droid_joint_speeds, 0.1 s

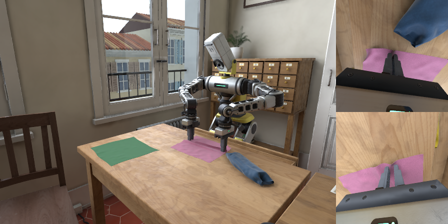R joints 82 -11 -90 43 84 -86 -36, 518 75 755, 0 0 -100, -100 0 0, 13. L joints 84 49 -94 80 88 -81 -58, 514 301 753, 0 0 -100, 100 0 0, 3. Torso joints 274. Base. Camera 1414 860 1210, -65 -72 -24, -74 67 -1

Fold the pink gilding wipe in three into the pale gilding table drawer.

[0.08, 0.01, 0.06, 0.02, 0.02, -0.09, 0.01, 0.80, 0.00, 0.00, 0.00, 0.00, 0.00, 0.00, 0.00, 0.94, 0.001, 0.000, 0.000, 0.00]
